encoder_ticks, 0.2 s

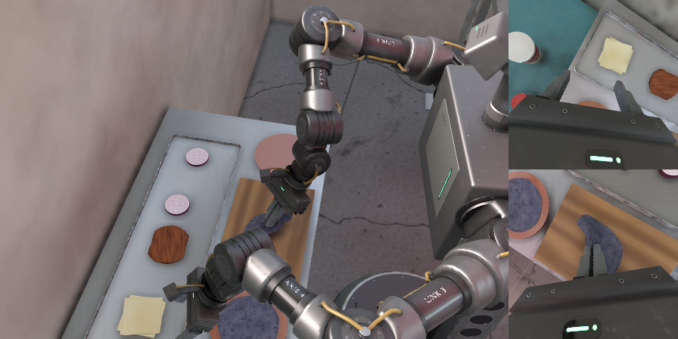R joints 109 -2 -109 108 -58 -17 -17, 504 74 79, 41 29 -86, 59 -81 1, 4. L joints 107 45 -105 94 -70 -16 -32, 663 367 125, 52 9 -85, 18 -98 0, 81. Torso joints 724. Camera 471 803 1136, 6 -64 -76, -99 -10 0
3284,2029,811,3281,1391,1850,1854,4,3262,2555,854,3120,1256,1871,1688,81,724

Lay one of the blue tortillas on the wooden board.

3257,2004,799,3276,1393,1818,1868,6,3261,2554,854,3120,1256,1870,1687,78,724
